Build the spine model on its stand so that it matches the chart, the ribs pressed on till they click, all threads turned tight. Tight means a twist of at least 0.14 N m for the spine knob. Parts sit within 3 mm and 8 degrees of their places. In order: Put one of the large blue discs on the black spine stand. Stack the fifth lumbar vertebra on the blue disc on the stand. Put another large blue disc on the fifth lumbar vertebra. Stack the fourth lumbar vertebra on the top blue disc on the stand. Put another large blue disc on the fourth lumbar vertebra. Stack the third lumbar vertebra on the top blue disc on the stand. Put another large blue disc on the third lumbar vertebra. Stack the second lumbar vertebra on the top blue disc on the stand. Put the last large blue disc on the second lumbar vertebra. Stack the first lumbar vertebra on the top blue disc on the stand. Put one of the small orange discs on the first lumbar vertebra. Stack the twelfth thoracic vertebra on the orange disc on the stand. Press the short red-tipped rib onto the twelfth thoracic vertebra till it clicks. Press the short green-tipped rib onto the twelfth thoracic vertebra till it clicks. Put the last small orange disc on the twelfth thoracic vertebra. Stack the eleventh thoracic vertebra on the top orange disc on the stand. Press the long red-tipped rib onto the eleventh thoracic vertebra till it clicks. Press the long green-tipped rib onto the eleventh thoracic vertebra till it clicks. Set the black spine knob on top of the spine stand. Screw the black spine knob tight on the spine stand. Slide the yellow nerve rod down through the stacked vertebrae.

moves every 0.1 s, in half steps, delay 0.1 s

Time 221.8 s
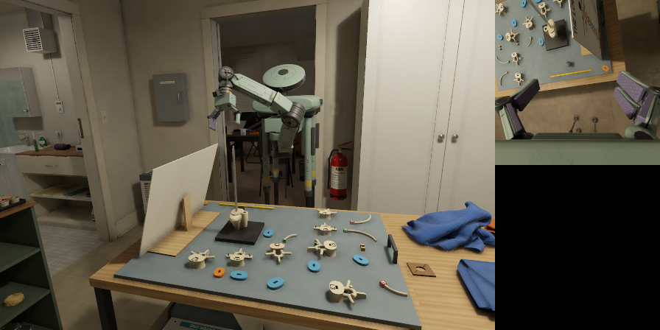C513 R476535565496589455411518543120e557526594

B451500500
B442500500
B441500500
B446500500
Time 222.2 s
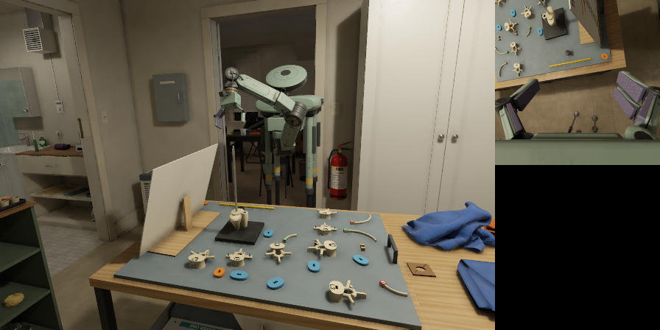C513 R484534585496589455411518543120e564526614

B455500500
B468500499
B485500499
hold
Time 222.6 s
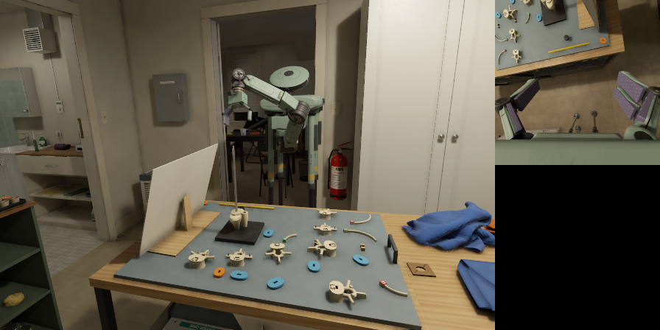C513 R490533602496589454412518543120e569526628

hold
hold
hold
hold
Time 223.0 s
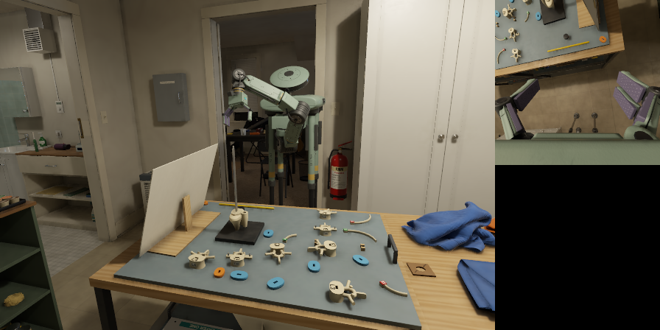C513 R489534601496589455412518543120e569526627

hold
B500500500
B507500500
B519500500
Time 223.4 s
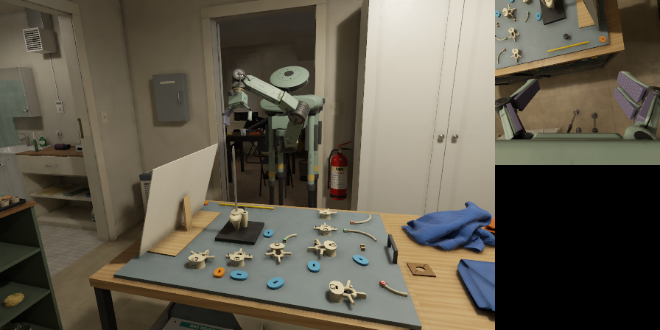C513 R489534601496589454412518543120e569526627

B535500500
B549500500
B558500501
B560500501
